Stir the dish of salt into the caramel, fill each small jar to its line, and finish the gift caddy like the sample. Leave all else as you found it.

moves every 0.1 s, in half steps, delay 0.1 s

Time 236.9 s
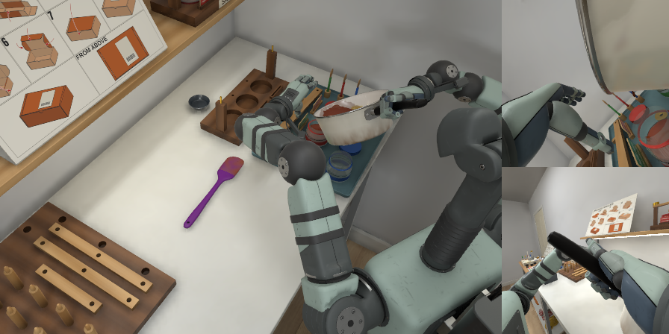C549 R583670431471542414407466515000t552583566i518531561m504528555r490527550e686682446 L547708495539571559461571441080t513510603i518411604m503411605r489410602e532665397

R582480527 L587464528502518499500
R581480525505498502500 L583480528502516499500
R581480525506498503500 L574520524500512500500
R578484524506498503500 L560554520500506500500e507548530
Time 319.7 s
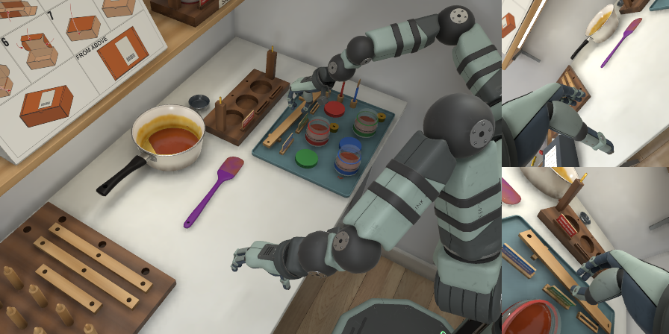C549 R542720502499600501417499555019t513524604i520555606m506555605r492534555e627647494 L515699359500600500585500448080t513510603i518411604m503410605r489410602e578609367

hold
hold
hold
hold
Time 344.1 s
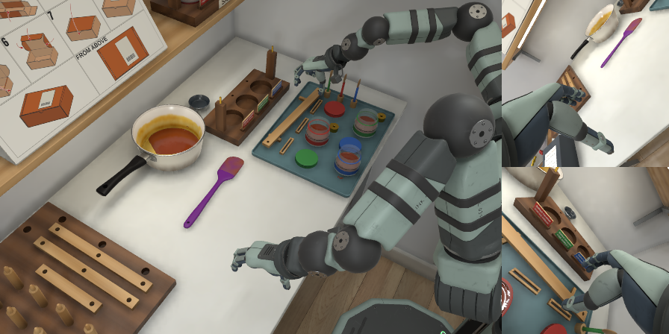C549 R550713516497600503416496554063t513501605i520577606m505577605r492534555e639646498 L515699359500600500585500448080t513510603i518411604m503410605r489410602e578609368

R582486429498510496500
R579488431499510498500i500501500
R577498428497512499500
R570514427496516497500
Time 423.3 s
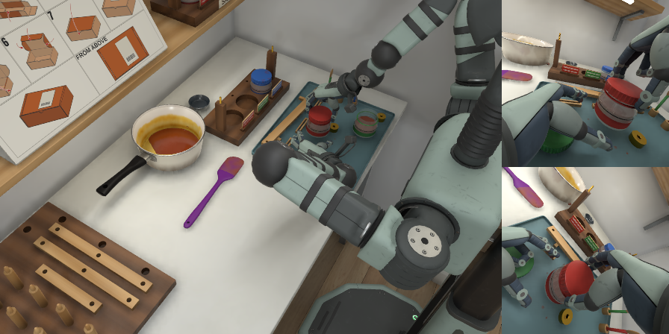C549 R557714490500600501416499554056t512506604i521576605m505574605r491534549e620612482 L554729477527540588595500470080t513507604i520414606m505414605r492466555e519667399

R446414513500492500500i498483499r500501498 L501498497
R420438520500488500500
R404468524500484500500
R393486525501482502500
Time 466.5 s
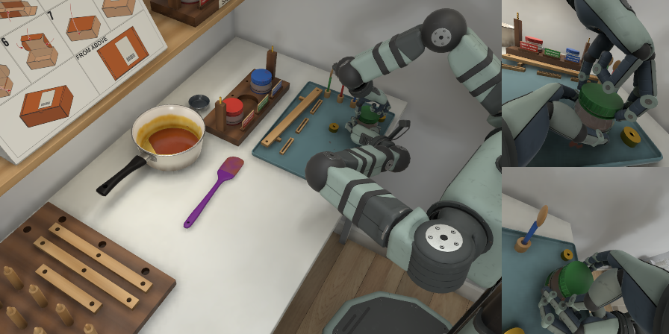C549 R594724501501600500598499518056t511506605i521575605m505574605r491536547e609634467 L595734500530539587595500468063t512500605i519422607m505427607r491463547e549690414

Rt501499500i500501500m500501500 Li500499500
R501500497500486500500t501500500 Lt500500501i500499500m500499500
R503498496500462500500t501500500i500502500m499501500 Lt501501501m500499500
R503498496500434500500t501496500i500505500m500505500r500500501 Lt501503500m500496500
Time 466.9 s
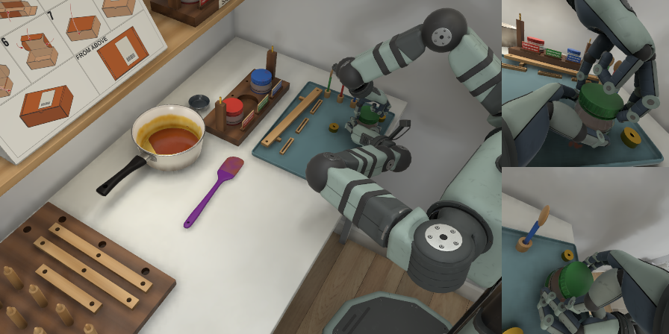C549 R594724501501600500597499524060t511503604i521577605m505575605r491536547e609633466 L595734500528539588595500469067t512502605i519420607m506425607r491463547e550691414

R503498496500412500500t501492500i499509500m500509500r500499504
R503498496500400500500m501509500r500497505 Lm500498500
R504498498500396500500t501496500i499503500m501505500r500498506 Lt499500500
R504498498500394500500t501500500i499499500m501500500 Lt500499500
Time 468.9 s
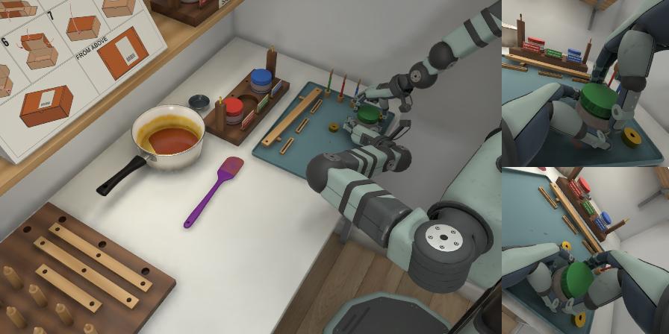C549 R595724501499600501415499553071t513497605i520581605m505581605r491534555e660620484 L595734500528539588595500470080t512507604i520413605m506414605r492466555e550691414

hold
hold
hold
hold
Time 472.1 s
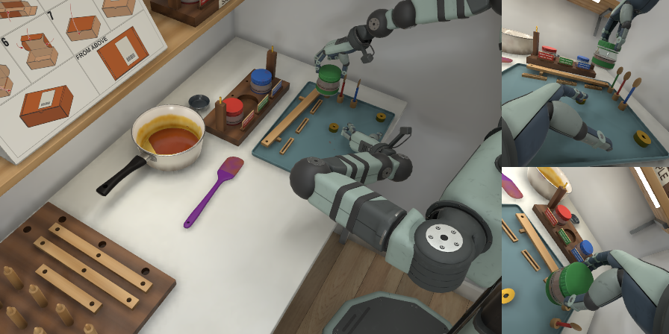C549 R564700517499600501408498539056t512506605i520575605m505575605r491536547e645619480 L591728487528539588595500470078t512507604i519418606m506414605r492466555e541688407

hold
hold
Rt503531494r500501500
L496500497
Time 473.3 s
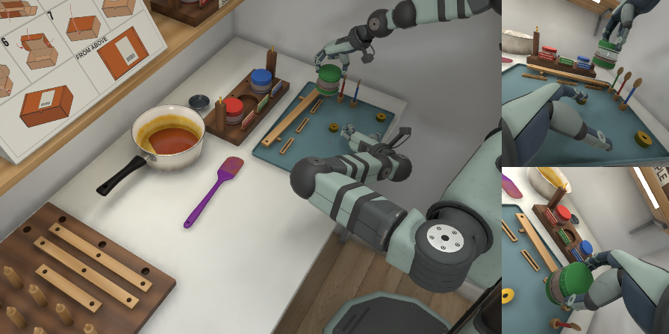C549 R564700517499600502408498539056t513506605i520575605m505575605r491537547e645619480 L590728487528539588595500470078t512507604i519418606m506414605r492466555e540687407

B531503540
R489504501499500498500 B538504549
B539505549
R500496496 B531504540
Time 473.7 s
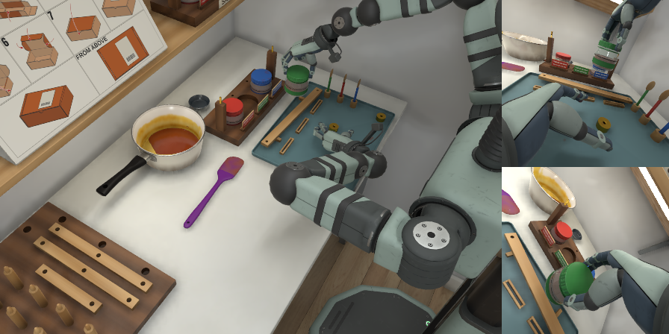C549 R536701515499600501404499528056t513506605i520575605m505575605r491537547e625620487 L566729489517539591598499482078t512507604i519418606m506414605r492466555e529687403

B519502525
hold
hold
hold
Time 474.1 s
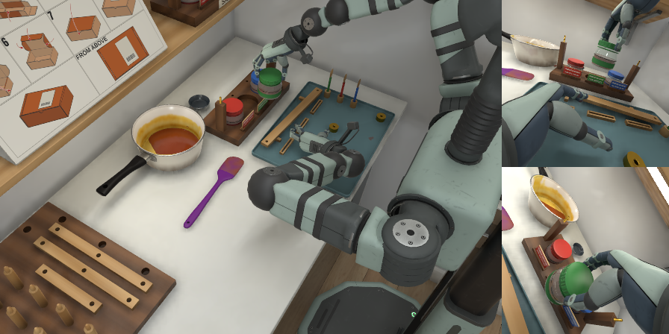C549 R523700512499600501402499522056t513506605i520575605m505575605r491537547e610619490 L554728487512539591599500488078t512507604i519418606m506414605r492466555e520687399

hold
hold
hold
hold
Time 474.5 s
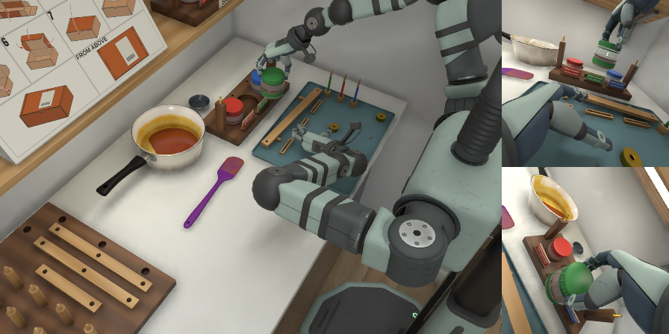C549 R523700512499600501402499522056t513506605i520575605m505575605r491537547e610619490 L555728488511539591599500488078t512507604i519418606m506414605r492466555e520687399

hold
hold
hold
hold
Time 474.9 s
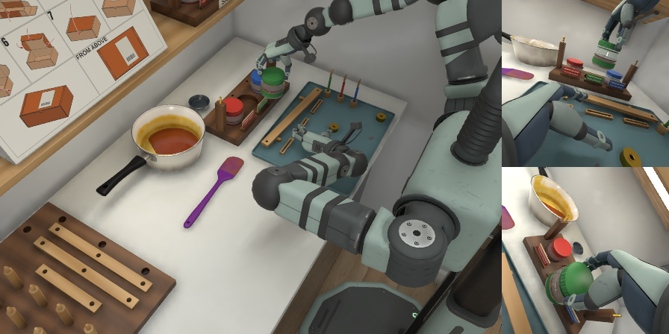C549 R524700512498600501402498522056t513506605i520575605m505575605r491537547e610619490 L555728487511539591599500488078t512507604i519418606m506414605r492466555e520687399

R462504518500498500500
R428514536500496500500
R422540541500496500500
R435560535
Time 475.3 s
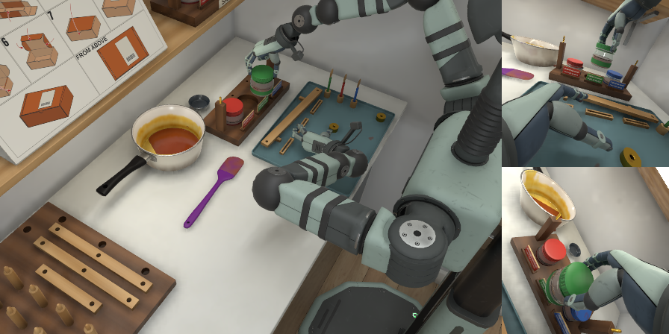C549 R514703517499600501402499520056t513506605i520575605m505575605r491537547e603624492 L555728487511539591599500488078t512507604i519418606m506414605r492466555e520687399

R462564522
R488554507
R501528497
R503506496
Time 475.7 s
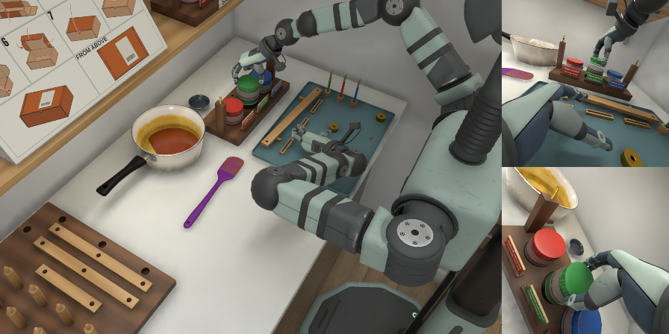C549 R506716522499600501402499520056t513506605i520575605m505575605r491537547e592636495 L555728488512539591599500488078t512507604i519418606m506414605r492466555e520687399

hold
R501498497
hold
Rt503530494i497482498
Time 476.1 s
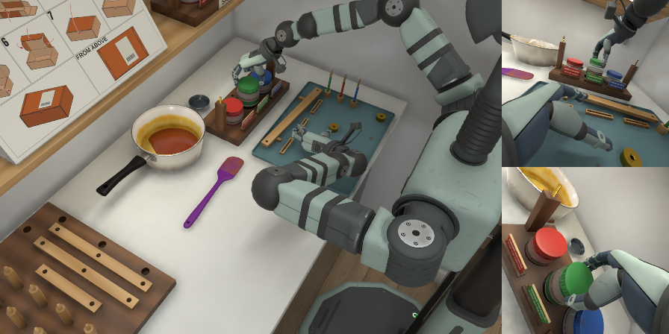C549 R506716522498600501402498520056t513506605i520575605m505575605r491537547e592636495 L555728487512539591599500488078t512507604i519418606m506414605r492466555e520687399

hold
R502494495
hold
hold
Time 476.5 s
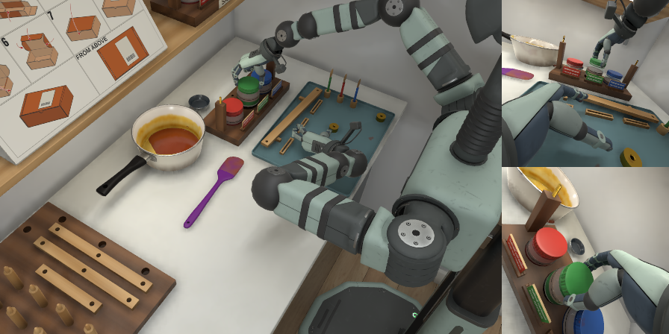C549 R506716522498600501402498520056t514506605i519575605m505575605r491537547e592636495 L555728487511539591599500488078t512507604i519418606m506414605r492466555e520687399

hold
R501498497502500499500
R498498496504500498500
R498502496504500500500
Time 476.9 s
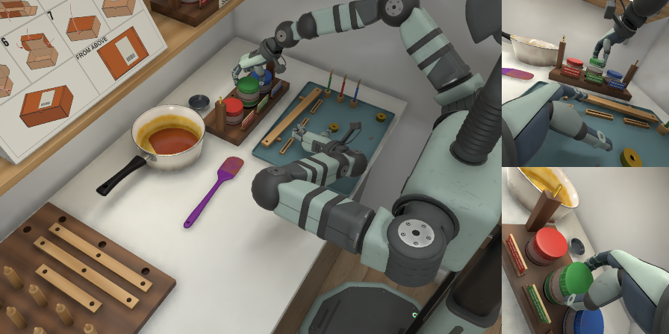C549 R506716522499600501402499520056t514506605i519575605m505575605r491537547e592636495 L555728488511539591599500488078t512507604i519418606m506414605r492466555e520687399

R498504496504500500500t501530494i499482499
R501508497
R501508497
R501508497
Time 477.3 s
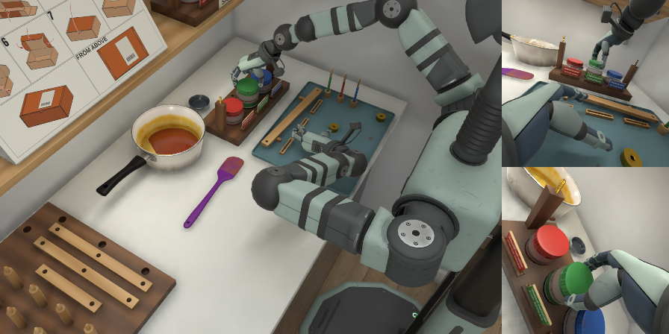C549 R506718522499600504402499520056t514506605i519575605m505575605r491537547e590637494 L555728487511539591599500488078t512507604i519418606m506414605r492466555e520687399

R501506497
R501506497
R503508496
R503508496t500530495m501487498
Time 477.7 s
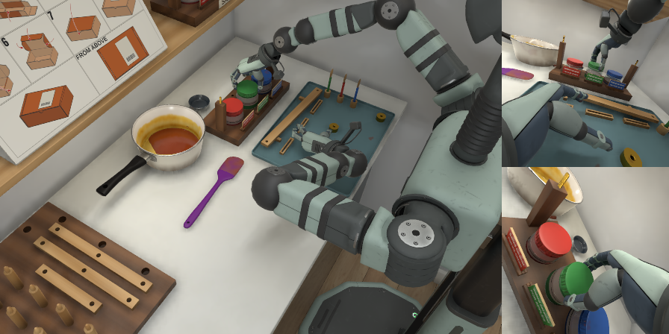C549 R506720522499600504402499520056t514506604i519575605m505575605r491537547e590638494 L555728487511539591599500488078t512507604i519418606m506414605r492466555e520687399

R503508496
R501506497
R501504497
hold
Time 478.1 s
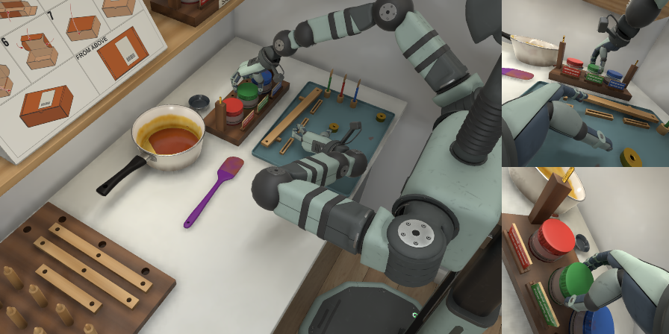C549 R506723522499600504402499520056t511506604i520574605m506575605r491537547e589639495 L555728488511539591599500488078t512507604i519418606m506414605r492466555e520687399

R503500496
hold
Rt504531494i499483499
hold
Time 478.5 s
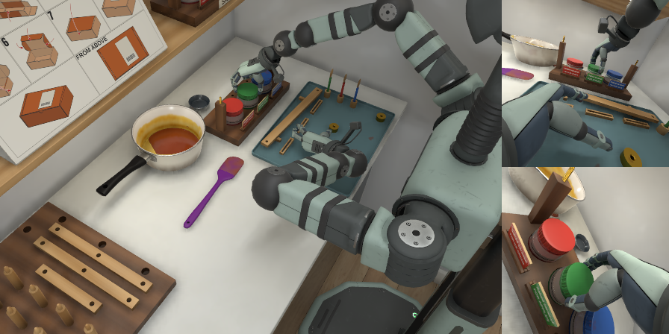C549 R506723522499600504402498520056t511506604i520574605m506575605r491537547e589639495 L555728487511539591599500488078t512507604i519418606m506414605r492466555e520687399

R500500496t502516499i499491500m500493499
Rt499500500i499500500m499500500
Rt500499500i499501500m500501500
hold
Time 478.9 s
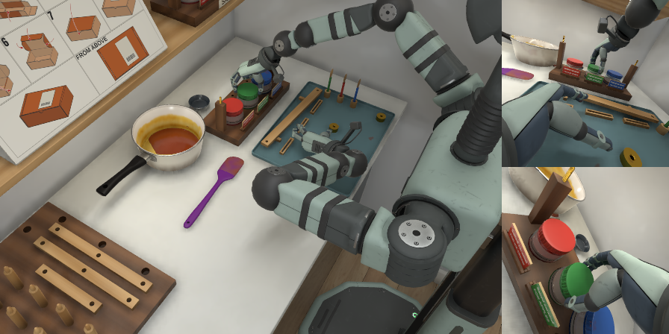C549 R506723522499600504402498520059t510504604i520575605m505576605r491537547e589639495 L555728487511539591599500488078t512507604i519418606m506414605r492466555e520687399

Rt501500500i500501500m501501500
Ri500501500m500501500
Rt500496500i500505500m500505500
Rt501490500i500508500m500508500r500499504
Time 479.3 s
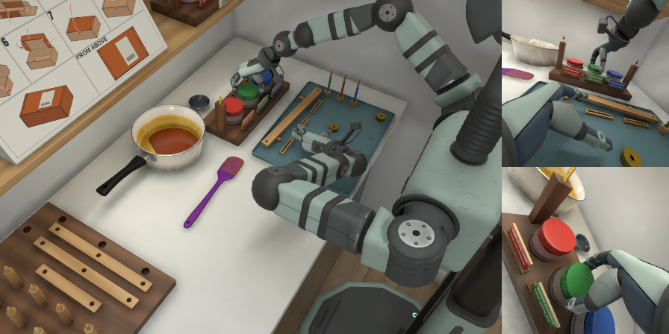C549 R506723522499600504402499520061t511503604i520577605m506577605r491537547e589640495 L555728487511539591599500488078t512507604i519418606m506414605r492466555e520687399

Rt502490500i500508500m500508500
Rt502495500i500504500m500504500r500499504
Rt501500500i500499500r500499504
Rm500498500r500499504
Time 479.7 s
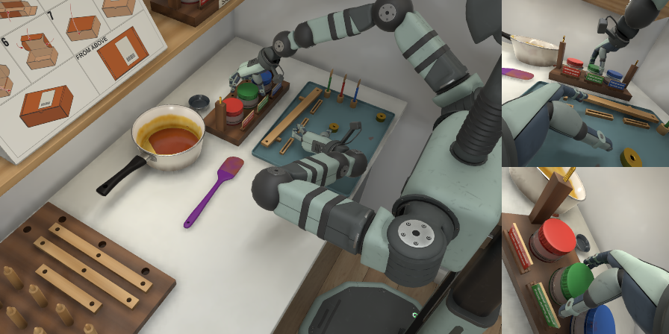C549 R506723522499600504402499520079t512494604i520585605m506585605r491535551e589640495 L555728487511539591599500488078t512507604i519418606m506414605r492466555e520687399

Rt500501500r500499503
Rr500499502
hold
hold
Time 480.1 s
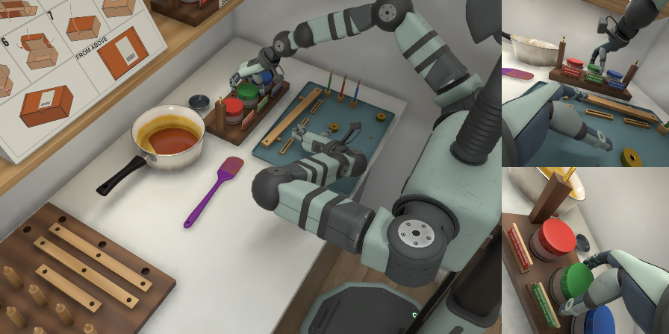C549 R506723522499600504402499520076t512495604i520583605m506583605r491534555e589640495 L555728487511539591599500488078t512507604i519418606m506414605r492466555e520687399

R501454497
R501418497
R503434496
hold
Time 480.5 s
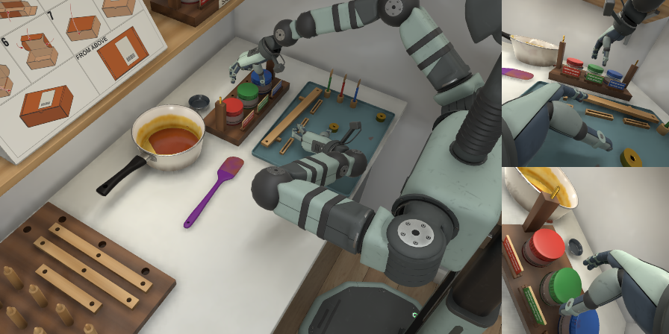C549 R506713522499600504402498520075t512495604i520583605m506583605r491534555e591635493 L555728487511539591599500488078t512507604i519418606m506414605r492466555e520687399

hold
hold
hold
hold
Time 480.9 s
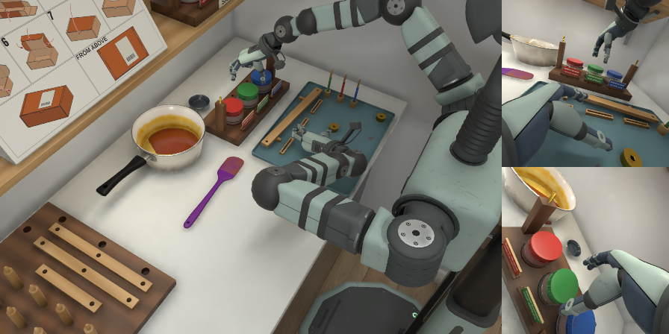C549 R506712522499600504402499520075t512495604i520583605m506583605r491534555e592634493 L555728488512539591599500488078t512507604i519418606m506414605r492466555e520687399

Ri499501500m499495500
Rt500498500i497503500m498477494
R501498497t500496499i495505499m499459476
Rt500495499i494504499m500461462
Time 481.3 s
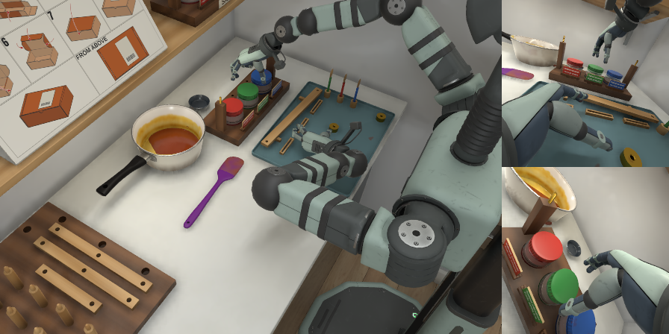C549 R506712522499600504402499520071t512494604i518586605m504569603r491534555e592634493 L555728487511539591599500488078t512507604i519418606m506414605r492466555e520687399

Ri496502499
Rm502493482
Rm500498494
Rm500499495
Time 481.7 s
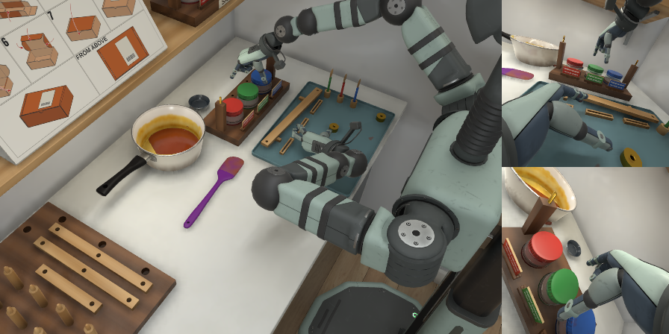C549 R506712522499600504402499520061t512490603i513589604m505537567r491534555e592634493 L555728487511539591599500488078t512507604i519418606m506414605r492466555e520687399

R505498497t501501500i500499500
R527494499t500505501i499495501
R554490503t500508501i499492501m500500499
R582486509t500510501i500490501
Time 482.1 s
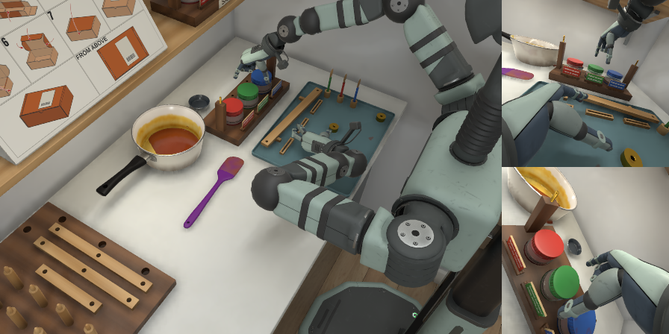C549 R508712522499600504402499520058t513491604i513587604m505536563r491534555e593633493 L555728487512539591599500488078t512507604i519418606m506414605r492466555e520687399

R600484510499500498500t500511500i500490500
R607484509t500511500i500490500
R605486510497500499500t500511500i500489500e588476517
R604486513497504499500t500511500i500489500e590482516
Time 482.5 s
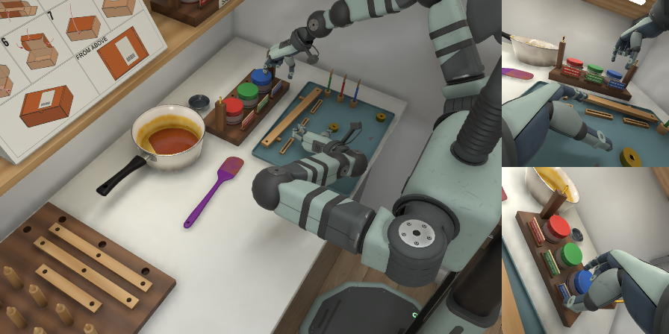C549 R530709525500600503402499520036t513506604i512573605m505536562r491534555e609625496 L555728487512539591599500488078t512507604i519418606m506414605r492466555e520687399

R604486517499508498500t500512500i500489500
R598488523499518498500t500510500i500489500
R592492528497528499500t500508500i500495500
R582494531497534499500t500502500i500495500
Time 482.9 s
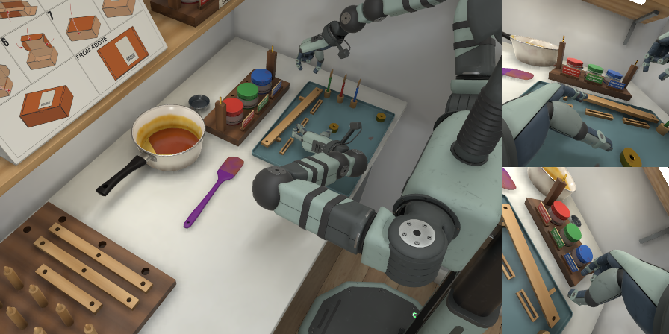C549 R552706530500600502404499529017t513518605i513560605m505536562r491534555e629620498 L555728487512539591599500488078t512507604i519418606m506414605r492466555e520687399

R576494532497536499500t500503500
R561496526498532501500t500505499i501493499
R547496520500524500500t500501500i500499500
R525496509499512498500t500504499i500496499
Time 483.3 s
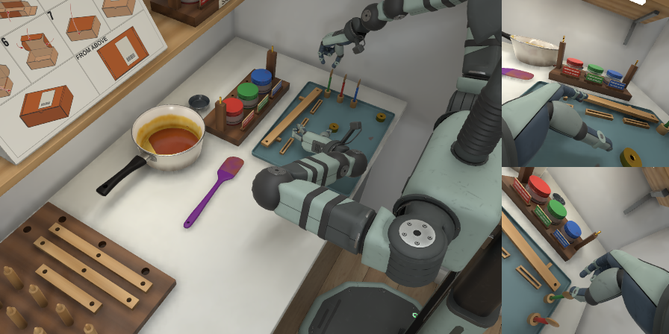C549 R567706537499600500414499551010t513523604i513555605m505536562r491534555e640619496 L555728487512539591599500488078t512507604i519418606m506414605r492466555e520687399

Rt500499500i500502500
R499498498502502499500
Ri500502501
hold
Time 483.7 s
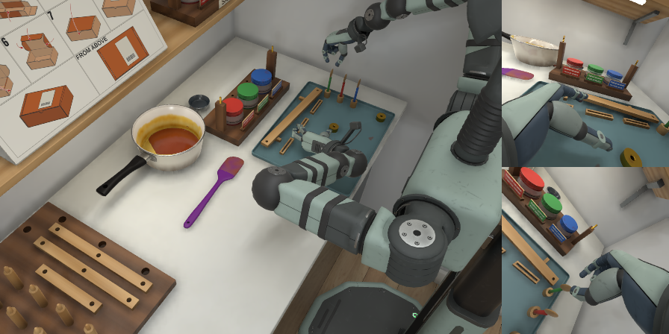C549 R568706538500600500416500555011t513523604i513556605m505536562r491534555e641618495 L555728487511539591599500488078t512507604i519418606m506414605r492466555e520687399

R503502496
R506526499
R509548500
R508550498
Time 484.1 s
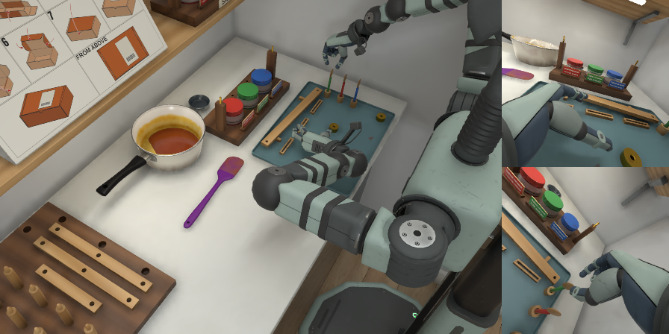C549 R569709538500600500416500555011t513522604i513556606m505536562r491534555e641619496 L555728487511539591599500488078t512507604i519418606m506414605r492466555e520687399

R504534498
R501516497
hold
hold
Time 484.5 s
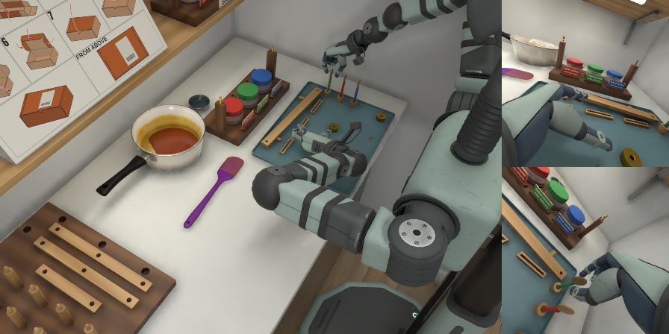C549 R570716538500600500416500555011t513522604i513556606m505536562r491534555e640623500 L555728488512539591599500488078t512507604i519418606m506414605r492466555e520687399

hold
Rt500501500i500497499
Rt500505501i500494500
Rt500505500
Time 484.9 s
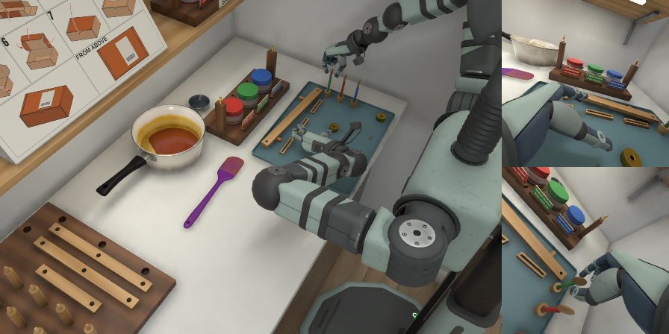C549 R570716538500600500416500555010t513523604i513555605m505536562r491534555e639623500 L555728487511539591599500488078t512507604i519418606m506414605r492466555e520687399

Rt500505500i500495500
Rt500506500i501494500
Ri501494500
Rt500505500i501494500
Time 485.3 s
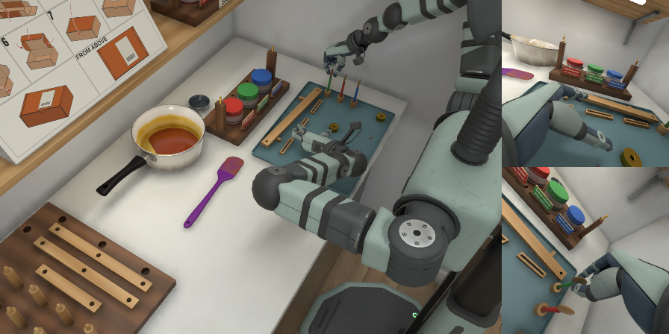C549 R570716538500600500416500555001t513529605i514548606m505536562r491534555e639623500 L555728487511539591599500488078t512507604i519418606m506414605r492466555e520687399

Rt500505500i501495499
Rt500503499i500497499
Rt501507497i501493497m500500499r500500499
Rt501510496i501490496m500500497r500500497
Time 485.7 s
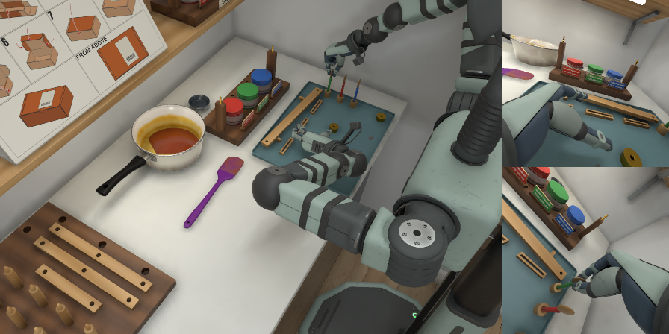C549 R570716538500600500416500555000t513531605i514546606m505536562r491534555e639623500 L555728487511539591599500488078t512507604i519418606m506414605r492466555e520687399

Rt501509497
R503496496m500500497
R503482496m500500497r500500498
R499462498500498500500r500500498
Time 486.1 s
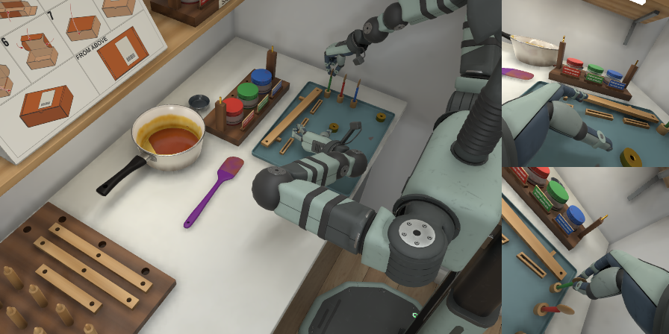C549 R570716538500600500416500555000t513532604i514545605m505536559r491534552e640622500 L555728487511539591599500488078t512507604i519418606m506414605r492466555e520687399

R488442502501496502500
R473430505501494502500m500500497r500500498
R447426512502488504500
R426430519501482506500
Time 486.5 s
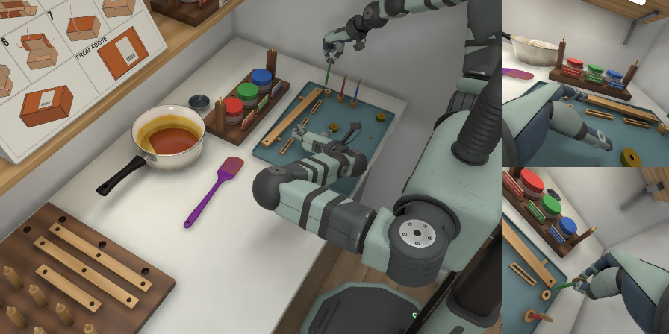C549 R566703539499600501414499552000t513532604i514545605m505537556r491534550e640619496 L555728487511539591599500488078t512507604i519418606m506414605r492466555e520687399

R416434524502478508500m500500498r500501498
R414434525504478507500
R415434523504480507500
R415438518504482507500m500501499r500501499
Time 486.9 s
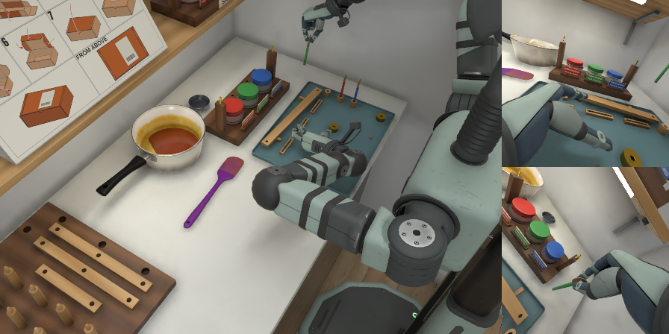C549 R547689545494600502408494538000t513532604i514545605m505537554r491535548e631619496 L555728488511539591599500488078t512507604i519418606m506414605r492466555e520687399

R408460506503488505500
R402488491501498502500
R400516474499508498500
R403536463500514496500
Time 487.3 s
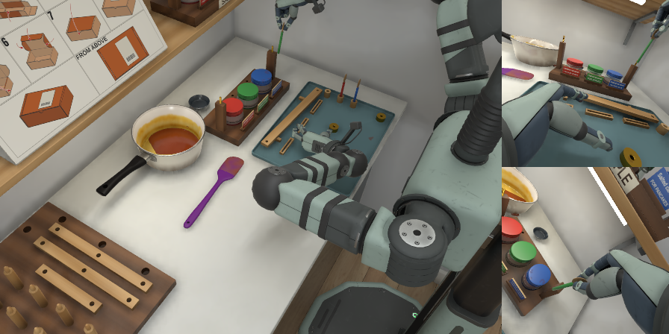C549 R527683545492600502406492532000t513532604i514545605m505538553r491536547e615623497 L555728488511539591599500488078t512507604i519418606m506414605r492466555e520687399

R407544457500516496500
R410544457500518496500
R410544459499518494500
R413546460497516495500
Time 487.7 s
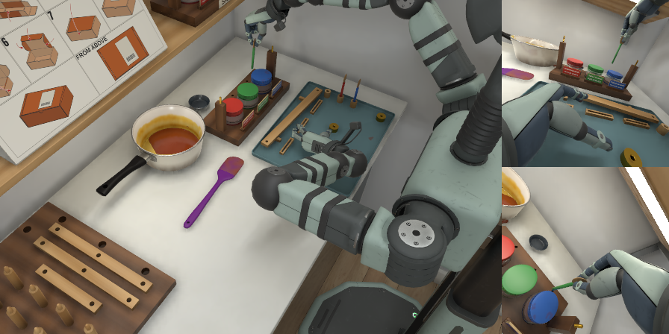C549 R509692538496600502409496542000t513532604i514545605m505538553r491536547e596630492 L555728487511539591599500488078t512507604i519418606m506414605r492466555e520687399

R424550463498514496500
R439550471500512496500
R468542483
R494532492
